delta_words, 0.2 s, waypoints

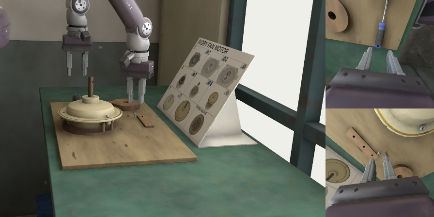R -66 345 1321, 0 100 0, -98 0 22, 24. L -276 293 1442, -1 100 0, -96 -1 -29, 40. Base. Camera 1238, 2 27 96, 100 -6 0

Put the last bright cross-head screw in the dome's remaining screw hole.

R right 0 tipaway 0 L right 0 tipaway 0 B501499500
